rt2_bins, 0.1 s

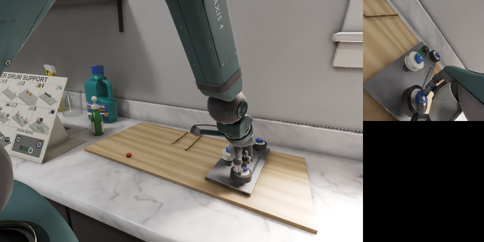R 552 -107 60, 1 -20 -98, 100 3 0, 10, tips 18 29 107, 18 63 108, 6 45 63. Base. Camera 83 -232 362, 76 55 -34, 59 -80 3

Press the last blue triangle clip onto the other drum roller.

0 128 128 128 128 128 128 233 129 127 129 128 130 130 128 128 127 128 128 128
